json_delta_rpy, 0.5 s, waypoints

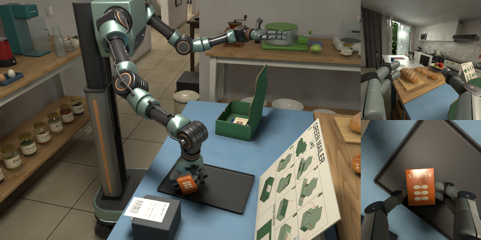R 400 -652 25, -10 22 -97, 91 41 0, 53, tips 0 -35 146, 12 34 147, -12 35 147. L 788 74 347, 68 -72 10, -73 -68 8, 85, tips 0 52 146, 12 -50 147, -12 -51 147. Base. Camera 475 -1480 734, -10 87 -48, 100 10 -3

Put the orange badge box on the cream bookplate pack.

{"right": {"position": {"x": -0.1, "y": 0.4, "z": 45.9}, "rotation": {"roll": 0.0, "pitch": 0.1, "yaw": 0.0}, "grip": 0.29, "thumb": {"thumb_x": 0.0, "thumb_y": 10.3, "thumb_z": -2.1}, "index": {"index_x": 0.0, "index_y": -8.1, "index_z": -1.2}, "middle": {"middle_x": 0.0, "middle_y": -7.2, "middle_z": -1.1}}, "left": {"position": {"x": 0.1, "y": 0.0, "z": 0.0}, "thumb": {"thumb_x": 0.0, "thumb_y": 0.2, "thumb_z": 0.0}, "index": {"index_x": 0.0, "index_y": -0.4, "index_z": 0.0}, "middle": {"middle_x": 0.0, "middle_y": -0.7, "middle_z": 0.6}}}
